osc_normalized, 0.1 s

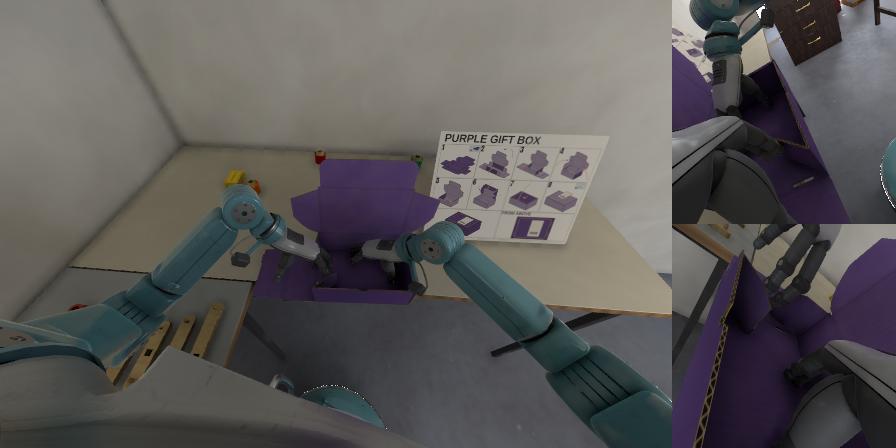R 460 18 795, 2 3 -100, 26 97 3, 96, tips 15 -11 123, 21 105 125, 4 106 126. L 365 172 847, -21 2 -98, -44 89 11, 96, tips 15 12 123, 21 -104 124, 4 -107 125. Base. Head 17 50. Camera 150 23 1335, 61 19 -77, 30 -96 0

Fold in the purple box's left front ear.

[0.000, 0.000, 0.000, 0.000, 0.000, 0.000, -0.79, 0.000, 0.000, 0.000, 0.000, 0.000, 0.000, 0.000, 0.000, 0.000, -0.007, -0.015, -0.004, 0.000, 0.000, 0.000, -1.00, 0.000, 0.000, 0.000, 0.000, 0.000, 0.000, 0.000, 0.000, 0.000, 0.000, 0.000, 0.000, 0.000, 0.000]
